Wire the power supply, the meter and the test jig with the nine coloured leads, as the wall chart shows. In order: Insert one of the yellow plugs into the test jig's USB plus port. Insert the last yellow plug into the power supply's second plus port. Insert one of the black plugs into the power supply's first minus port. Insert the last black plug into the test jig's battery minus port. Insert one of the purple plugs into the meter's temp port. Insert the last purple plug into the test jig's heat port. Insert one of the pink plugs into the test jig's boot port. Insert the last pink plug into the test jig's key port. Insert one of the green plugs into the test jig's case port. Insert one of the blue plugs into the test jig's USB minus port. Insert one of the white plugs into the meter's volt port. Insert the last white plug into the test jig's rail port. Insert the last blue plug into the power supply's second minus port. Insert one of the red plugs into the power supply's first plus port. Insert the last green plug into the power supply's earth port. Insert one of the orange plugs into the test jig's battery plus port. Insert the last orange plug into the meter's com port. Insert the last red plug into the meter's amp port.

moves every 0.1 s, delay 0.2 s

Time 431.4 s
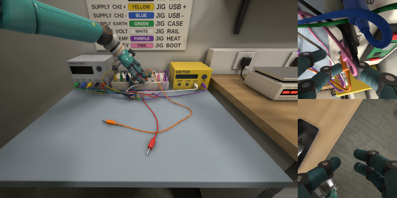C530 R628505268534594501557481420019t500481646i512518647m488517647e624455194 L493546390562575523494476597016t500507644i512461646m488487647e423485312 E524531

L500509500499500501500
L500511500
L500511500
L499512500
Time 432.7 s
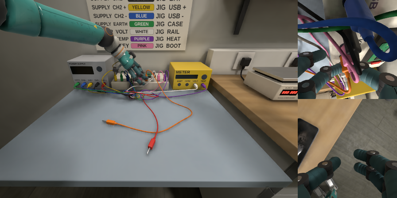C530 R628505268534594501557481420019t500481646i512518647m488517647e624455194 L493548391562575522494476597015t500507643i512461646m488487647e425486312 E524531

hold
hold
hold
Lt500506500m500496500
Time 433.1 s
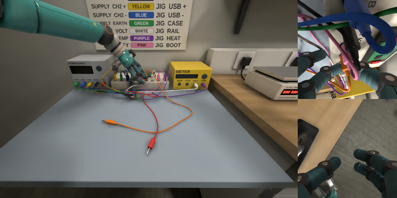C530 R628504268534594501556481420019t500481646i512518647m488517647e624454193 L493547390561576522494477597016t500507644i512461646m488486647e423485312 E524531

Lt500515499m500493500
Lt500513497m500491500
Lt500512499
Lt500503502m500500499
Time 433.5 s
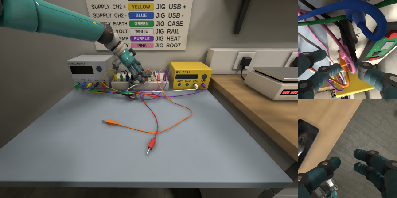C530 R628504268534594501556481420019t500481646i512518647m488517647e624455194 L493545391561576523494476597027t500515643i512461646m488482647e423484312 E524531

Lt500499503m500503499
Lm500504499
Lt500498501
hold
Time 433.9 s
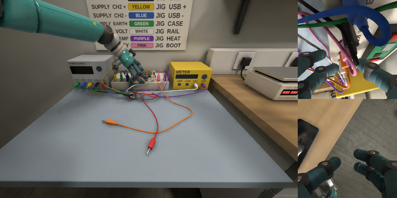C530 R628505268534594501557481420019t500481646i512518647m488517647e624455194 L493546390561576522494476597033t500521644i512461646m488480647e423484312 E524531

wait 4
L500502499
hold
hold
hold
